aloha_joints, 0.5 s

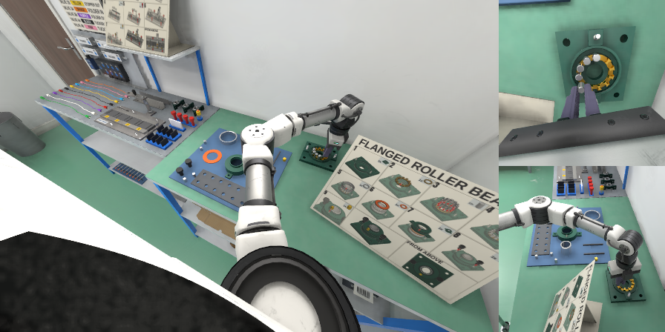R joints -33 88 87 74 -87 -92 -140, 856 -47 912, 0 0 -100, 99 15 1, 12. Torso joints 651. Base. Head 26 50. Camera 239 34 1438, 58 28 -77, 44 -90 0
[-0.569, 1.537, 1.515, 1.296, -1.518, -1.613, -2.448, 0.10, 0.651, 0.000, 0.000, 0.000, 0.451, 0.871]

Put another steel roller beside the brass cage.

[-0.569, 1.516, 1.525, 1.295, -1.501, -1.599, -2.456, 0.07, 0.651, 0.000, 0.000, 0.000, 0.449, 0.871]
